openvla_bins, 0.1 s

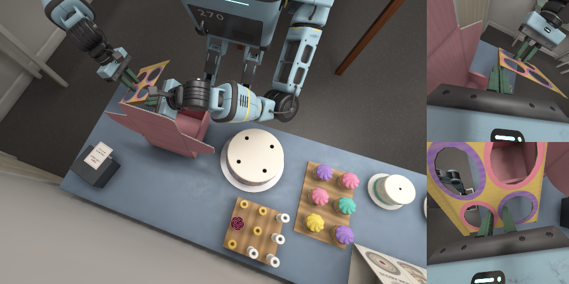R -285 -206 771, 43 51 75, -34 86 -39, 20. L -208 -128 683, -79 -3 61, 20 -96 21, 1. Base. Camera 819, -2 -34 -94

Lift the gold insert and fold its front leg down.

128 128 128 128 128 128 34 128 128 128 140 127 119 1 128 128 128
